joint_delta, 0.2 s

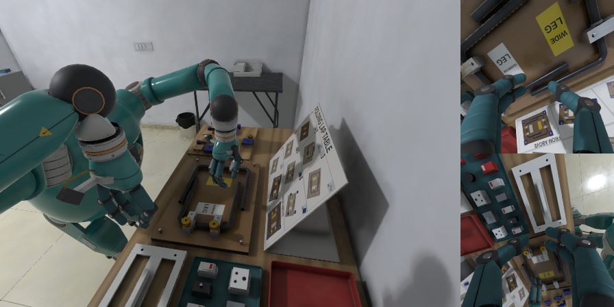R joints 117 100 -52 111 117 -113 -118, 406 -345 238, 0 0 -100, -97 25 0, 26, tips 0 -22 145, 12 21 147, -12 20 147. L joints 136 35 -88 81 -70 84 129, 517 -46 102, 0 -1 -100, 56 83 0, 35, tips 0 26 146, 12 -25 147, -12 -25 147. Torso joints 349. Base. Camera 647 -591 563, -18 82 -55, 98 19 -4

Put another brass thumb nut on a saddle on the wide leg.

R500499500500500499500499t500500500i500500500m500500500 L481590505573489507407501t500500500i500500500m500500500 B500500500
